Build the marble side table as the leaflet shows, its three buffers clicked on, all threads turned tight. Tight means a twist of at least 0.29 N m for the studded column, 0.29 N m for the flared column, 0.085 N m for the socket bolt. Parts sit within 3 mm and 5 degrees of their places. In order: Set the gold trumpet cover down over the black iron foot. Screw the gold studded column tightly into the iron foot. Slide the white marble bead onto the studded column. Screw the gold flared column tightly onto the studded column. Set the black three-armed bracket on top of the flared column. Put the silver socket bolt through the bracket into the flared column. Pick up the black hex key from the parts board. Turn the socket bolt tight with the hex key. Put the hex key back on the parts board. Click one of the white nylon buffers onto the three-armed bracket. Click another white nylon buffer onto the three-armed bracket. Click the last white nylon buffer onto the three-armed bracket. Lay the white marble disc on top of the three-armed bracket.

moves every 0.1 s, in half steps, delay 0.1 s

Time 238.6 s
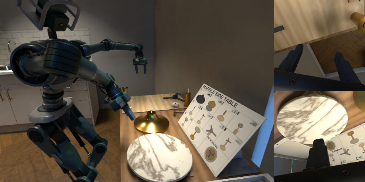C521 R491593404553582477540500591000e445513353 L509577562508599514412500548065e437517587

B490523435
B489524430
B489526427
B489527425
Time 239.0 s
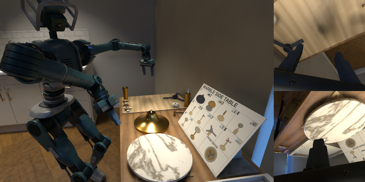C521 R472593394547582467559500581000e416513353 L524577544511599512424500566065e459517584

B488528421
B488529421
B488529419
B489529420
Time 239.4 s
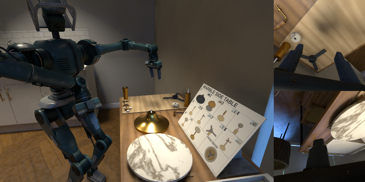C521 R448593387537582456577500564000e384513361 L535577520513599509443500582065e482517575

B489528422
B489527425
B489525428
B490524433
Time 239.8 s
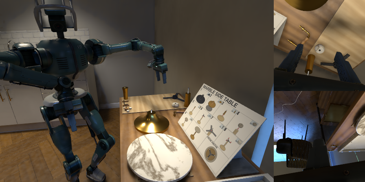C521 R428593386527582449588500547000e363513372 L540577498515599506461500592065e497517564

B490522437
B491520443
B492518450
B494515457
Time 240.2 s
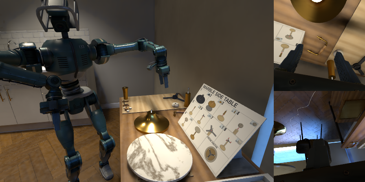C521 R407593389516582445596500528000e338513391 L540577476516599503481500598065e513517547

B495512464
B495510472
B496507481
B498504490
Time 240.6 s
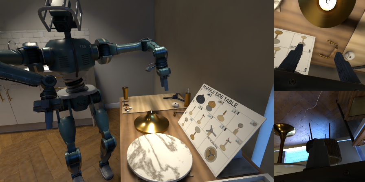C521 R399593392511582444598500519000e330513400 L539577466516599501490500599065e519517540

hold
hold
hold
hold
R500504500 L500504500
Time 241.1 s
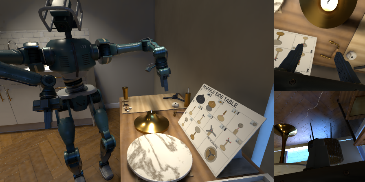C521 R398593392511582444598500518000e330513401 L539577466516599501490500600065e519517539

R500516500e500516500 L500516500e500516500
R500532500e500532500 L500532500e500532500
R500544500e500542500 L500544500e500542500
R500550500e501546499 L500550500e500544500
